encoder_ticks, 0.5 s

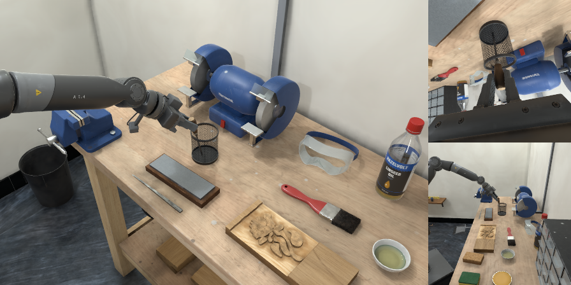R joints -8 39 -50 90 7 23 33, 677 -404 143, 34 -63 -70, 89 46 1, 19. Camera -214 -467 847, 76 0 -66, 0 -100 0
1959,2492,1483,3070,2123,2309,2428,19

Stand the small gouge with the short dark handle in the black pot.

1959,2492,1483,3070,2123,2310,2428,37
